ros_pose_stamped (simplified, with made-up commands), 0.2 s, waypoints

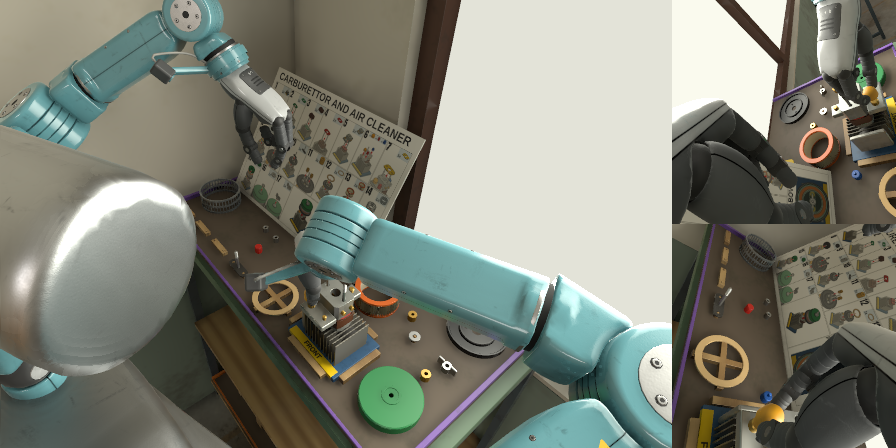R 427 -35 146, 1 0 -100, 76 65 0, 5, tips 15 34 124, 15 62 125, 7 45 63. L 527 120 265, 0 0 -100, -19 98 0, 6, tips 15 -31 123, 16 -61 124, 6 -44 73. Base. Camera 86 -267 620, 66 38 -64, 53 -85 4
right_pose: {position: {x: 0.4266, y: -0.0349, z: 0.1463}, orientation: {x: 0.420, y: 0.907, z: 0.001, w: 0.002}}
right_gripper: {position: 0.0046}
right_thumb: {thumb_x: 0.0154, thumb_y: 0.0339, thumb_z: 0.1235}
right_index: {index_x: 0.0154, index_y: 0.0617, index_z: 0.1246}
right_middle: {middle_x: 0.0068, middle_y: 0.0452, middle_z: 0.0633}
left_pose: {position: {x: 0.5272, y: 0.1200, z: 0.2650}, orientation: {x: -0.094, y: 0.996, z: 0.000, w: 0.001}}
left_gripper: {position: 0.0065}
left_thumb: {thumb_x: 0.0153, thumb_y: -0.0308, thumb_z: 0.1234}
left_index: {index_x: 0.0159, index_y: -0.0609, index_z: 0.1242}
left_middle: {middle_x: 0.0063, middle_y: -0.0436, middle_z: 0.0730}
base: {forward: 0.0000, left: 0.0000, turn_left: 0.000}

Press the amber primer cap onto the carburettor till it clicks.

right_pose: {position: {x: 0.4264, y: -0.0355, z: 0.1400}, orientation: {x: 0.417, y: 0.909, z: 0.003, w: 0.001}}
right_gripper: {position: 0.0000}
right_thumb: {thumb_x: 0.0191, thumb_y: 0.0635, thumb_z: 0.1091}
right_index: {index_x: 0.0216, index_y: 0.0317, index_z: 0.1101}
right_middle: {middle_x: 0.0067, middle_y: 0.0452, middle_z: 0.0632}
left_pose: {position: {x: 0.5269, y: 0.1194, z: 0.2644}, orientation: {x: -0.096, y: 0.995, z: 0.001, w: 0.001}}
left_gripper: {position: 0.0040}
left_thumb: {thumb_x: 0.0163, thumb_y: -0.0358, thumb_z: 0.1224}
left_index: {index_x: 0.0169, index_y: -0.0559, index_z: 0.1232}
left_middle: {middle_x: 0.0063, middle_y: -0.0435, middle_z: 0.0717}
base: {forward: 0.0000, left: 0.0001, turn_left: 0.000}
